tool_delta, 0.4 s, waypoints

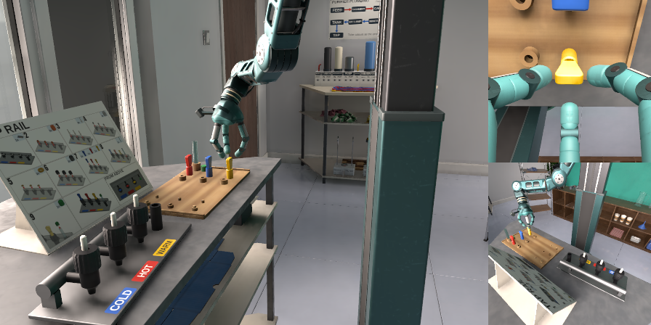R -56 344 1266, 0 100 0, 74 0 68, 37, tips 0 -27 152, 23 13 152, -23 13 152. Base. Camera 439, -1 29 96, 100 3 0

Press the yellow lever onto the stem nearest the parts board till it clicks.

R500500562500500500501t500500499i501500500m499500500
